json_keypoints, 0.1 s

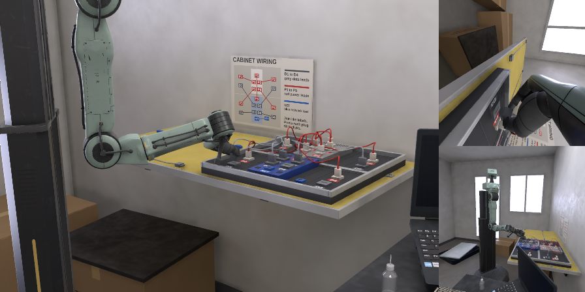R 471 240 69, 67 51 -53, -61 79 -1, 9, tips 20 36 148, 21 74 150, 9 54 76, -13 52 68. Base. Camera 161 -1481 531, 15 96 -24, 99 -16 -2
{"arm": {"points": [390.5, 178.0, 132.7, 480.3, 228.2, 69.1, 462.2, 251.4, 68.7], "thumb": [20.0, 35.6, 148.2], "index": [21.5, 73.9, 150.1], "middle": [8.6, 54.4, 75.6], "ring": [-13.4, 52.1, 67.6]}, "base": [0.0, 0.0, 0.000]}

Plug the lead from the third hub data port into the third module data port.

{"arm": {"points": [391.4, 179.3, 131.0, 478.0, 232.8, 66.7, 465.8, 248.6, 66.4], "thumb": [22.3, 52.5, 143.3], "index": [23.9, 57.1, 144.8], "middle": [8.6, 53.5, 76.1], "ring": [-13.4, 52.2, 67.6]}, "base": [-0.3, 0.0, 0.000]}
